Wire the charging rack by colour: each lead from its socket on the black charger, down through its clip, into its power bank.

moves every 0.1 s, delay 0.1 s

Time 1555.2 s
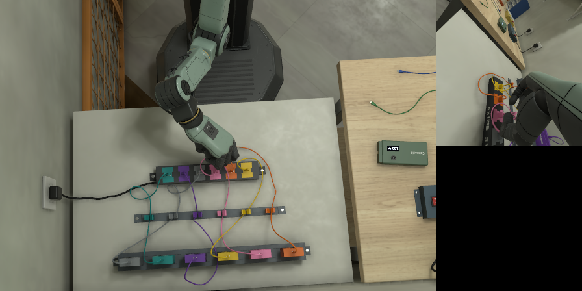C578 R498835309492592461590490458010t522536629i524577630m508553589r486548580e495839402

R500505494
R501508490
R501511486
R500513485
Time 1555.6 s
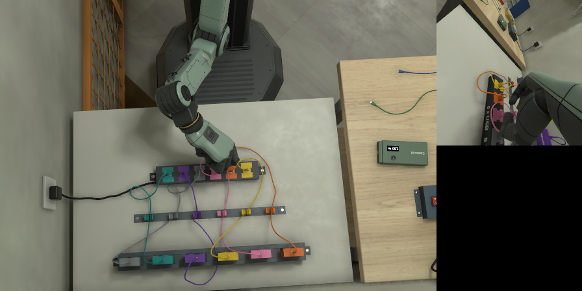C578 R498839305492592461590490458010t522536629i524577630m508553589r486548580e495838401

R500512486499500500500
R501510489
R501507493
R501505495
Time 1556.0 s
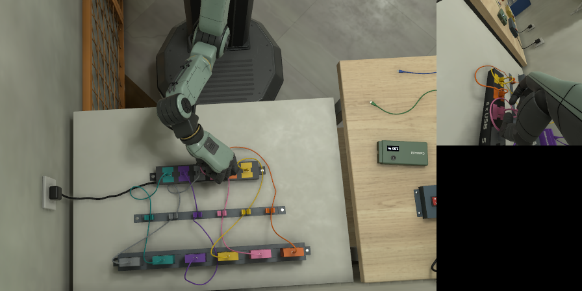C578 R498843299492591460590490458010t522536629i524577630m508553589r486548580e495838400

R500503497
hold
hold
hold
R500500501t500503500i500497500
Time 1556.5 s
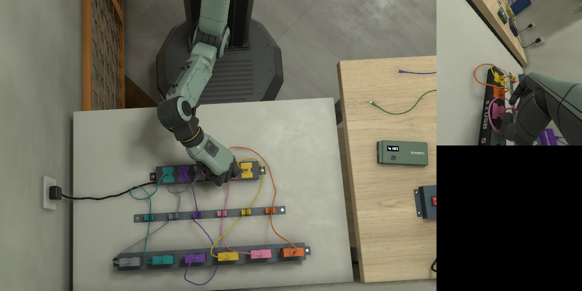C578 R498844299492591460590490458010t522536629i524577630m508553589r486548580e495838400

R500500502t500505500i500495500
Rt500504500
Ri501495500
Rt500501500i501495500
